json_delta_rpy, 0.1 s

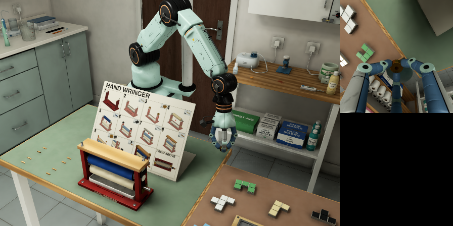R 260 539 93, 14 15 -98, -91 -38 -18, 23, tips 0 -19 146, 17 9 145, -17 10 146. Base. Camera 1246 833 816, -76 -41 -50, -48 88 1

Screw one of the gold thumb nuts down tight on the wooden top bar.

{"arm": {"position": {"x": 20.2, "y": 1.2, "z": 9.6}, "rotation": {"roll": 1.4, "pitch": -1.3, "yaw": 1.6}, "grip": 0.06}}
